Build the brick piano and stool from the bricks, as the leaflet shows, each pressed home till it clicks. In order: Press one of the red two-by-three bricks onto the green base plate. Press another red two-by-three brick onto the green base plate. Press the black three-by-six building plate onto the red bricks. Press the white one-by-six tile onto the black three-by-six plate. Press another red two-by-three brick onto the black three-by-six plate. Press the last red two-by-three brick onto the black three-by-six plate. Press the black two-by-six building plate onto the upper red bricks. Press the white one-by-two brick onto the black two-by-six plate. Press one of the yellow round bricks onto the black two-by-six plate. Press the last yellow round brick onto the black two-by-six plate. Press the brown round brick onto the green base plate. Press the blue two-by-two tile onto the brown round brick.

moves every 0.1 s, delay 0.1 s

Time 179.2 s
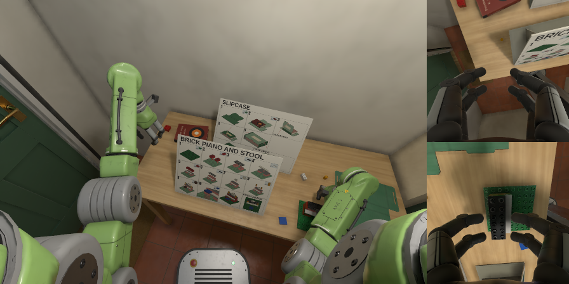C555 R612694303503600498465499406042t518471631i518529631m482529630r482472630e556630250 L441637353500600500587500451042t519528646i518471647m482472646r482528646e447595279 E500555

R500504499t500512500i500488500m500488500r500512500
R500504500501500501500t500510500i500488500m500488500r500512500
R499504500501500501500t500507500i500495500m500495500r500505500
R499503499t500505500i500495500m500495500r500505500
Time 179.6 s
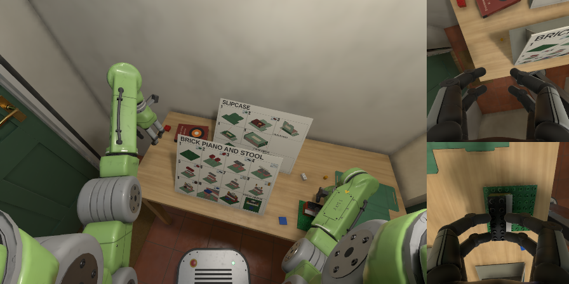C555 R612695303501600499465499406018t518483631i518517631m482517631r482483631e556631250 L441637353500600500587500451042t519528646i518471647m482472646r482528646e447595279 E500555

R499504499501500501500t500495499i500496498m500497499r500503499
R500504499t500501496i500487494m500488494r500513494
R500505499t500501500i500499500m500498500r500501500
R500507499t500505499i500495498m500495498r500505498
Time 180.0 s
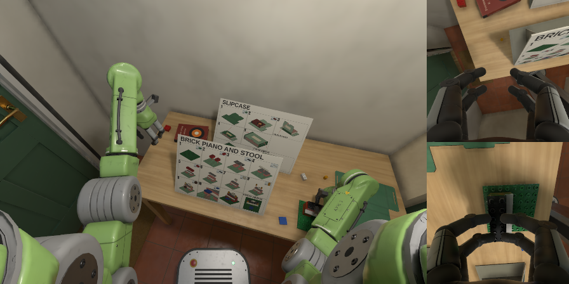C555 R612696303500600500465500406010t518484629i518509628m482510628r482490628e557631250 L441637353500600500587500451042t519528646i518471647m482472646r482528646e447595279 E500555

R500510499t500500502i500505503m500504503r500495503
R500511500t500501501
R500514499m500504503r500495503
R499518499t500499503i500505503m500504504r500494504
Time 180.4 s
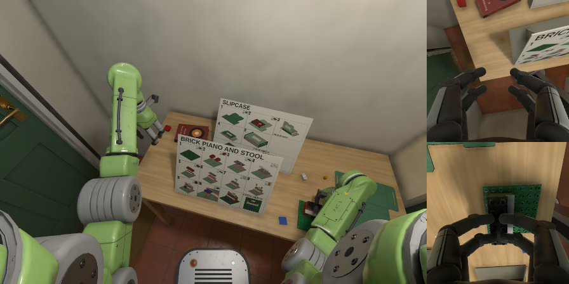C555 R613698304501600500465501406006t518488628i518510628m482511628r482490628e557632251 L441637353500600500587500451042t519528646i518471647m482472646r482528646e448595279 E500555

R499522498t500498503m500504504r500494504
R499526497t500497504i500505504m500504506r500493505
R499527497t500496505i500505505m500505507r500492506
Ri500505506r500491507
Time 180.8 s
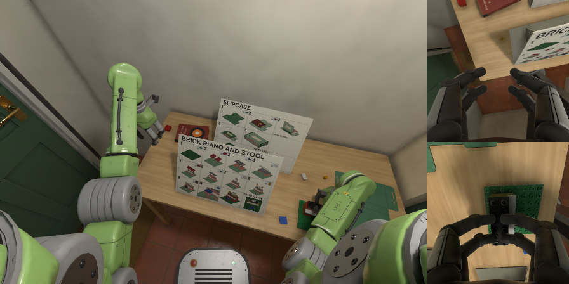C555 R614699305502600501465502406007t518489628i518512627m482512626r482491627e559632252 L441637353500600500587500451042t519528646i518471647m482472646r482528646e449595280 E500555

R499520497t500498503i500502504m500503505r500497504
R504504502500500500500t500500501i500499501m500499502r500501501 L505501503
R504504502500500500500t500502500i500497500m500498501r500503500
R503505502i500496499m500497500
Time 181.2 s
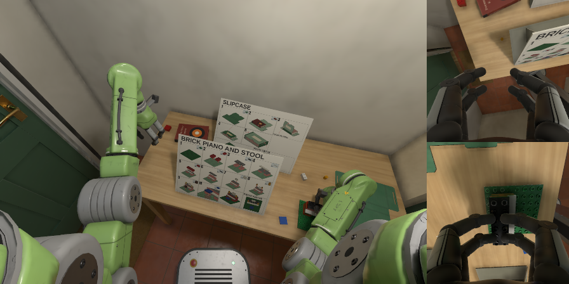C555 R614698305502600501466501406007t518489629i518512628m482512628r482490628e558632251 L441637353500600500587500451042t519528646i518471647m482472646r482528646e448595279 E500555

Rt500502500i500497500r500503500
hold
Rt500502500m500498500r500501501
R499502499t500501500i500501500m500499500
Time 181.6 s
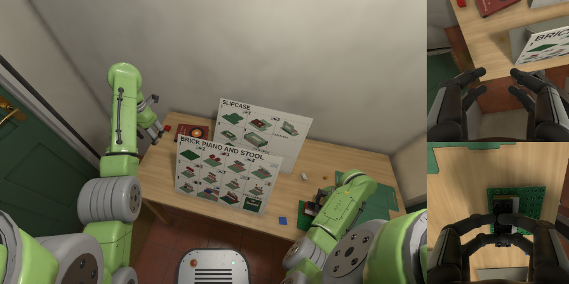C555 R614699305502600501466502406001t518490629i518508627m482510628r482494627e558632251 L441637353500600500587500451042t519528646i518471647m482472646r482528646e447595279 E500555

R499499499t500500499m500501500r500498500
R499494499500500501500t500498500i500502500m500502500r500497500
R500488499499500502500t500496500i500504500m500504500r500494500
R500480499t500490501i500511502m500510502r500488502
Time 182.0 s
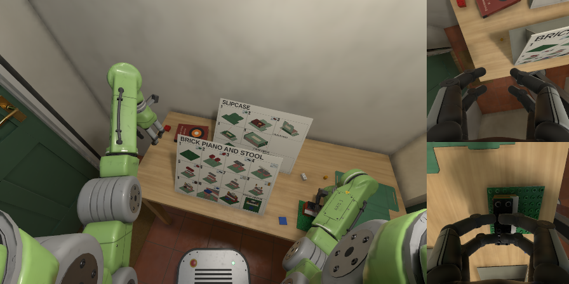C555 R613697305501600501466501406003t518490629i518509627m482511628r482493627e557631251 L441637353500600500587500451042t519528646i518471647m482472646r482528646e447595279 E500555

R500473499t500485502i500516503m500516502r500483503
R500480499t500486503i500515503m500514502r500484503
Rr500489502
Rt500496501i500506501m500504501r500494501
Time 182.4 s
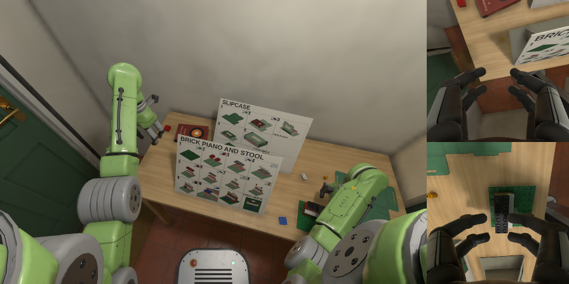C555 R613688304500600500466500406034t518474631i518524630m482526630r482476630e558629251 L441637353500600500587500451042t519528646i518471647m482472646r482528646e447595279 E500555

R500501500t500498500
Rt500495499i500498500m500498500r500502500
R499504499t500502499i500491500m500492500r500509500
R499508497t500508499i500488500m500488500r500512500
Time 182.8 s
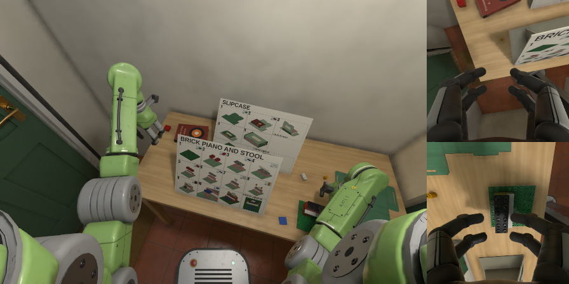C555 R613688305500600500466500406041t518470631i518527630m482527630r482474630e558629251 L441637353500600500587500451042t519528646i518471647m482472646r482528646e447595279 E500555

R498511497i500488500m500488500r500511500
R498511497500501500500t500511500i500495500m500495500r500505500
R498511497t500509500i500496500m500496500r500504500
R499510497t500498499i500498499m500498499r500502499
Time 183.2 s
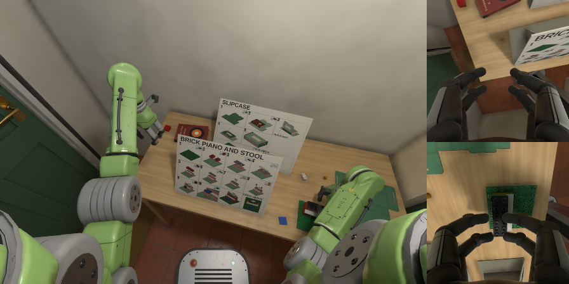C555 R613692304500600500465500406018t518481631i518515631m482516630r482485631e557630251 L441637353500600500587500451042t519528646i518471647m482472646r482528646e447595279 E500555

R498511497t500501497i500489495m500489495r500511495
R498511497501500499500t500501500i500499500m500499500r500501500
R499509498t500504499i500497499m500497499r500503499
R499507499t500509497i500492496m500491496r500508496
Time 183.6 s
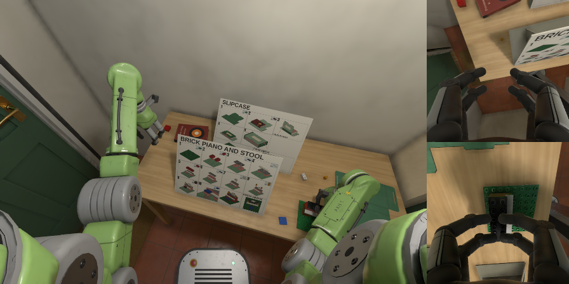C555 R612696303500600500465500406010t518483630i518510629m482510628r482490629e556631250 L441637353500600500587500451042t519528646i518471647m482472646r482528646e447595279 E500555

R500506499500500500500t500502501i500503502m500502502r500497502
R500506499t500501502
R500504500
R498504500500499500500i500505502m500505502r500495502
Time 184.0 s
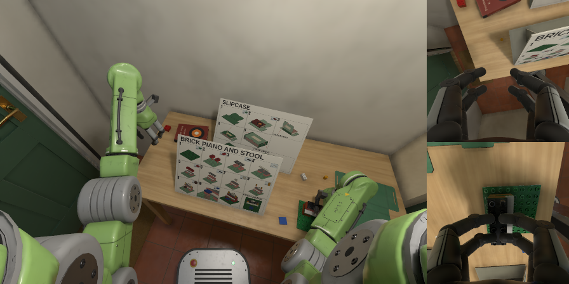C555 R612698303500600500465501406006t518488629i518510629m482510629r482490629e556632250 L441637353500600500587500451042t519528646i518471647m482472646r482528646e447595279 E500555

R497505500t500498502i500504502m500504502
R497505500500499501500i500504502m500504502r500496502
Rm500504502
Rt500498502m500504502
Ri500503502r500497502
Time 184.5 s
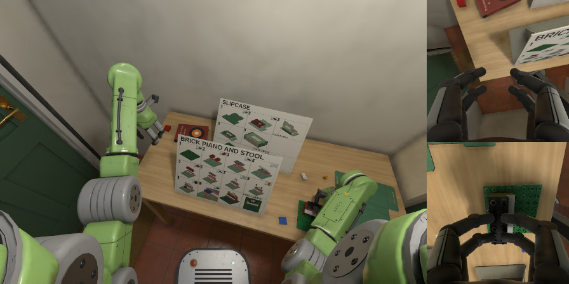C555 R612698304500600501466501406010t518487630i518513630m482513630r482487630e557632250 L441637353500600500587500451042t519528646i518471647m482472646r482528646e447595279 E500555

Rt500497502m500503502
Rr500497502
R498506499500499500500
R497506500i500503502m500503502
Rm500503503
R497506500499499501500r500497503
hold
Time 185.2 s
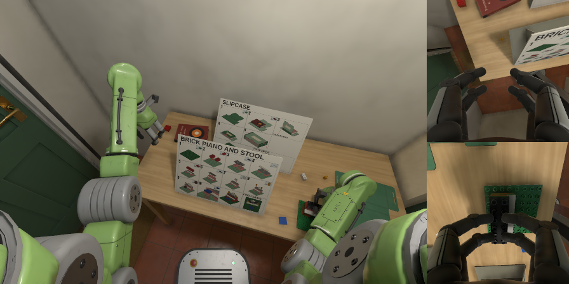C555 R612698304501600501467501406011t518487630i518514630m482514630r482487630e556632250 L441637353500600500587500451042t519528646i518471647m482472646r482528646e447595279 E500555

Rt500498502i500502502
Rt500501500m500502503
Rt500502499
hold
R497506499i500501502
R497505499
R497504499
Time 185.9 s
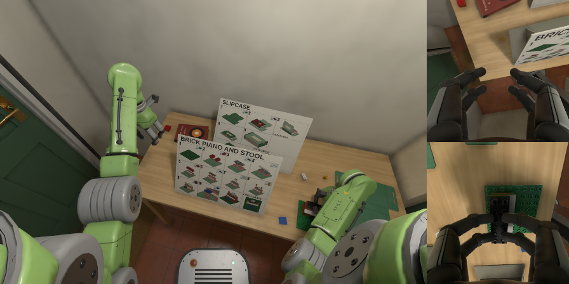C555 R612698304500600500468500405012t518486631i518514631m482514631r482486631e557632250 L441637353500600500587500451042t519528646i518471647m482472646r482528646e447595279 E500555

R497504499
R496504500
R496503500i500501501
R497502499
R498501499
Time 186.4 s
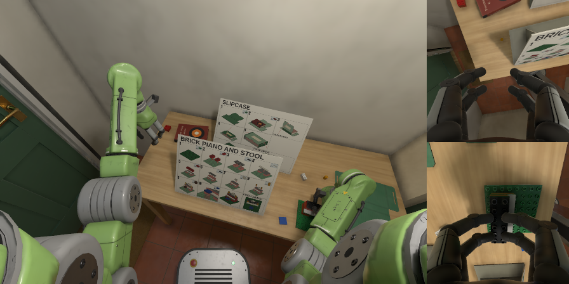C555 R611697304500600500467500405012t518487631i518514631m482514631r482486631e556631250 L441637353500600500587500451042t519528646i518471647m482472646r482528646e447595279 E500555

R499501499
Ri500500499
Ri500499499m500501501r500499500
Rm500501500
Rt500498500i500501500m500503500r500498500
R500500499t500492499i500507499m500509499r500492499
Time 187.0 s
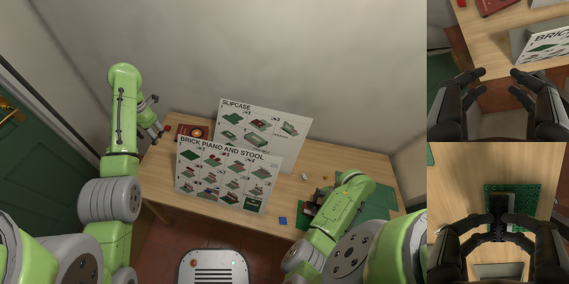C555 R610697304500600500467500405011t518487631i518514631m482514632r482485632e556631250 L441637353500600500587500451042t519528646i518471647m482472646r482528646e447595279 E500555

R500499499t500487500i500513500m500516499r500485499
R500498500t500486502i500514500m500516499r500485499
R500498500t500491501m500509499r500492499
R500499498500502500500t500496501m500502500
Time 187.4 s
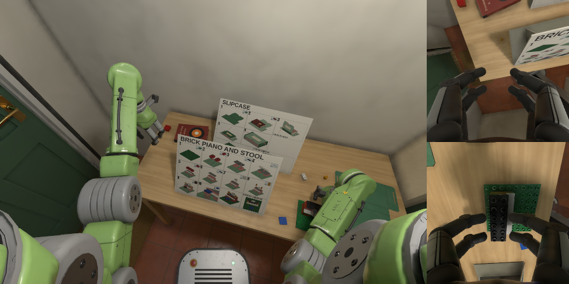C555 R610696304500600500467500405037t518473632i518526631m482529631r482471631e556631250 L441637353500600500587500451042t519528646i518471647m482472646r482528646e447595279 E500555

R501501497500504500500m500499500
R501501496t500500499r500501500
R501501497
R501503497
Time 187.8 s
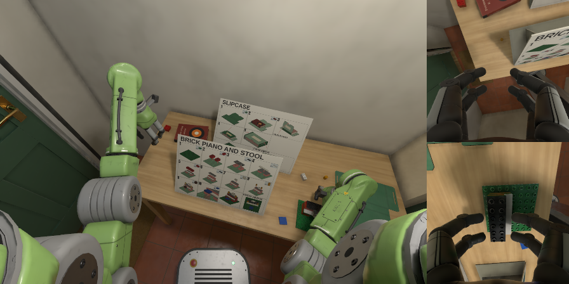C555 R611696303500600500464500407042t518471631i518529631m482529631r482471630e556631249 L441637353500600500587500451042t519528646i518471647m482472646r482528646e447595279 E500555

R500505499
R500508499
R500509499
R500508499
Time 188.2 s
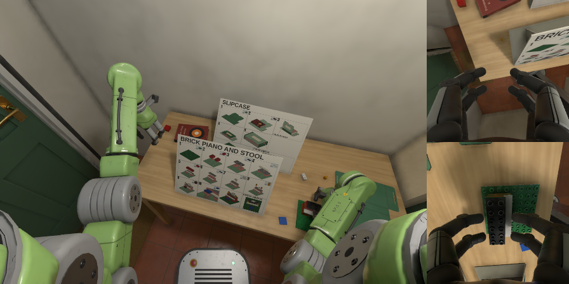C555 R611698303500600500464500407042t518471631i518529631m482529631r482471630e556632249 L441637353500600500587500451042t519528646i518471647m482472646r482528646e447595279 E500555

R500506500
R500504500
hold
hold
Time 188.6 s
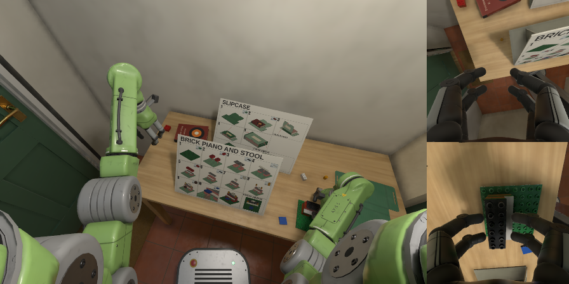C555 R611700303500600500464500407042t518471631i518529631m482529631r482471630e556632249 L441637353500600500587500451042t519528646i518471647m482472646r482528646e447595279 E500555

hold
R500500500t500505500i500495500m500495500r500505500
R500499501
Ri500495500m500495500r500505500
R500500500t500503500i500495500m500495500r500505500
Ri500495500m500495500r500505500
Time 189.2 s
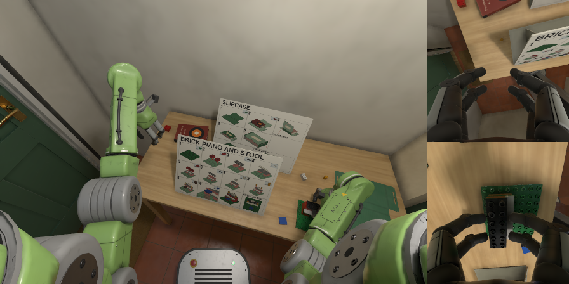C555 R611700303500600500464500407034t518475631i518525631m482525631r482476630e556632250 L441637353500600500587500451042t519528646i518471647m482472646r482528646e447595279 E500555

Rt500502500i500495500m500495500r500505500
Rt500503500i500499500m500499500r500499500
Rt500500499i500497499m500497499r500502499
R500501499t500502498i500494497m500494497r500506497
R500500499t500501498
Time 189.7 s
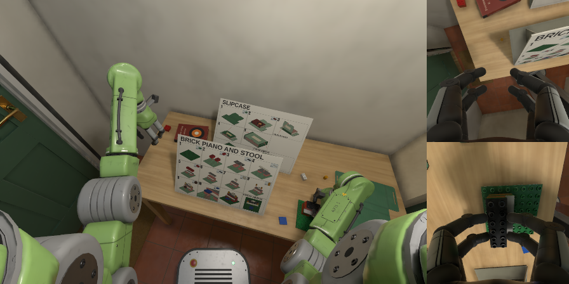C555 R611700303500600500464500407028t518478631i518522631m482522631r482478631e556632250 L441637353500600500587500451042t519528646i518471647m482472646r482528646e447595279 E500555

R500499499i500495498m500495498
R500499499
R500499500i500497499
R500498500
